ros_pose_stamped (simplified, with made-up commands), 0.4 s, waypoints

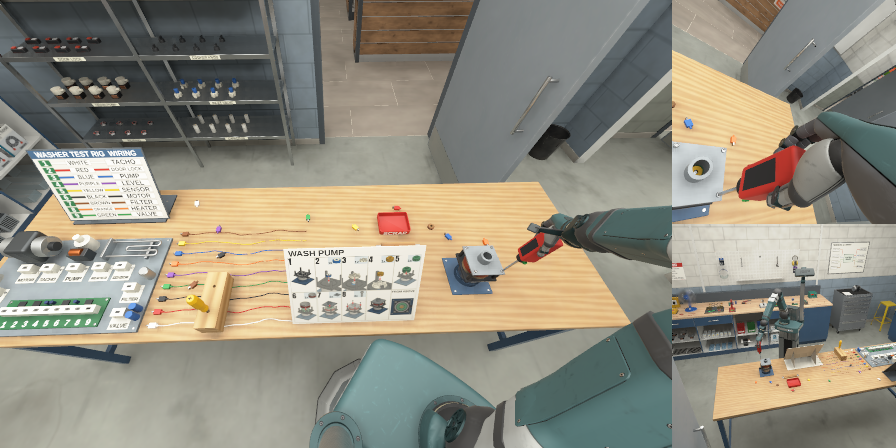R 589 -44 324, 1 -7 -100, 100 -1 1, 37, tips 5 21 126, 24 68 124, 6 77 124. Base. Head 35 56. Camera -4 214 915, 46 32 -83, 57 -82 0
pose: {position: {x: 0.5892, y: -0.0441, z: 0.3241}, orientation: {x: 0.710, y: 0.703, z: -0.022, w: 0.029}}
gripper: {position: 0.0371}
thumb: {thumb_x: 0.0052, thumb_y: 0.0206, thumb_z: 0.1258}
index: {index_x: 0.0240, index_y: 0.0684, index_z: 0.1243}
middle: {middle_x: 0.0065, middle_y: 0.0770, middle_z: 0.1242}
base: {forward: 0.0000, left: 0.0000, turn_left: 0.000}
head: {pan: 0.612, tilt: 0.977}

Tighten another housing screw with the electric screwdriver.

pose: {position: {x: 0.5878, y: -0.0462, z: 0.3149}, orientation: {x: 0.719, y: 0.695, z: -0.023, w: 0.019}}
gripper: {position: 0.0220}
thumb: {thumb_x: 0.0103, thumb_y: 0.0578, thumb_z: 0.1159}
index: {index_x: 0.0216, index_y: 0.0529, index_z: 0.1194}
middle: {middle_x: 0.0049, middle_y: 0.0553, middle_z: 0.1173}
base: {forward: 0.0000, left: 0.0000, turn_left: 0.001}
head: {pan: 0.611, tilt: 0.976}
